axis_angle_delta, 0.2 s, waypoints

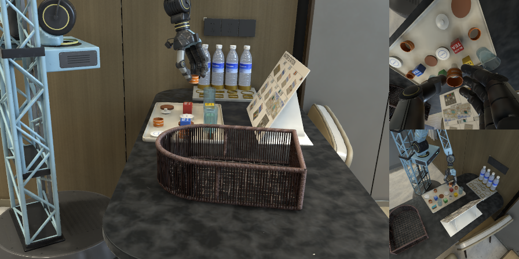R 521 -222 180, 11 -28 -95, 94 35 1, 35, tips 0 -29 176, 30 23 178, 0 29 179, -30 24 178. Base. Camera -353 -1631 523, 50 80 -33, 85 -53 2

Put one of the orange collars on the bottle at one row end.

position: 5.7 2.8 1.9; rotation: 0.01 -0.03 1.00 18.5; gripper: 2.0; thumb: 0.0 0.2 -0.1; index: 0.0 0.1 0.0; middle: 0.0 -0.5 -0.1; ring: 0.0 0.1 0.0
base: 0.0 0.0 0.0
